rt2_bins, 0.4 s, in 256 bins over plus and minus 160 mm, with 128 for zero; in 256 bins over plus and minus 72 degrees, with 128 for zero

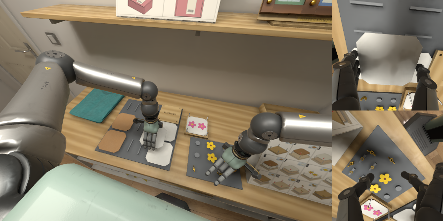R 389 -178 101, 1 -1 -100, -82 57 -1, 62, tips 0 -41 145, 23 102 130, 0 39 146, -23 103 129. L 432 203 84, -1 0 -100, 100 8 -1, 126, tips 0 76 144, 23 -73 147, 0 -73 147, -23 -73 147. Base. Head 19 49. Camera 130 25 690, 62 21 -75, 32 -95 0

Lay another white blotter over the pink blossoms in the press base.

0 128 128 128 128 128 128 127 128 128 128 128 128 128 128 128 128 128 128 128 175 68 128 128 128 128 18 128 128 128 128 128 128 128 128 128 128 128 128 128 128 128 128 128
